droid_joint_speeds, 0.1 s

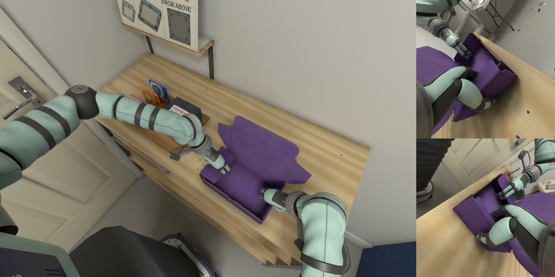R joints 38 29 -21 87 98 -100 -37, 505 -141 29, 21 -3 -98, -10 99 -5, 12, tips 13 30 103, 17 55 105, 4 54 105. L joints 65 46 -74 95 93 -49 -11, 478 60 20, 12 4 -99, -17 99 2, 24, tips 11 -23 103, 18 -61 103, 3 -59 103. Torso joints 291. Base. Camera 281 -133 646, 36 40 -84, 68 -73 -6

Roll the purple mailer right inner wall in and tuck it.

[0.12, -0.01, -0.28, 0.06, -0.33, -0.13, 0.28, 1.00, 0.008, 0.018, -0.008, 0.000, 0.000, 0.000, 0.000, 0.000, 0.000, 0.00, 0.00, 0.00, 0.00, 0.00, 0.00, 0.00, 0.89, 0.000, 0.000, 0.000, 0.000, 0.000, 0.000, 0.000, 0.000, 0.000, 0.000, 0.000, 0.000, 0.00]
